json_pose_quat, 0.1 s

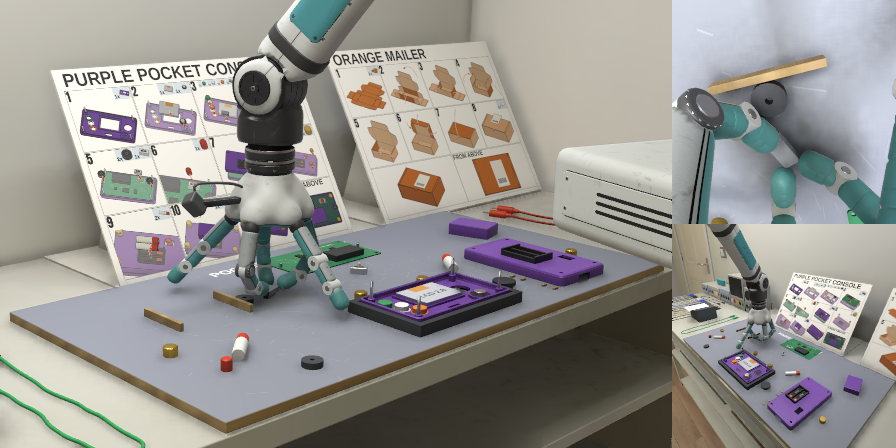R 520 350 20, 0 0 -100, 62 -78 0, 22, tips 0 -19 132, 111 -36 130, 11 15 133, -11 15 133, -111 -36 131. Base. Camera -617 859 424, 86 -45 -25, -46 -89 2
{"arm": {"position": [0.520, 0.350, 0.020], "rotation": [0.001, -0.944, -0.329, 0.002], "gripper": 0.022, "thumb": [0.000, -0.019, 0.132], "index": [0.111, -0.036, 0.130], "middle": [0.011, 0.015, 0.133], "ring": [-0.011, 0.015, 0.133], "little": [-0.111, -0.036, 0.131]}, "base": [0.000, 0.000, 0.000]}

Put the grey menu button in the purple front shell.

{"arm": {"position": [0.520, 0.350, 0.019], "gripper": 0.020, "thumb": [0.000, -0.018, 0.131], "index": [0.108, -0.035, 0.133], "middle": [0.010, 0.014, 0.132], "ring": [-0.011, 0.015, 0.132], "little": [-0.107, -0.035, 0.134]}}
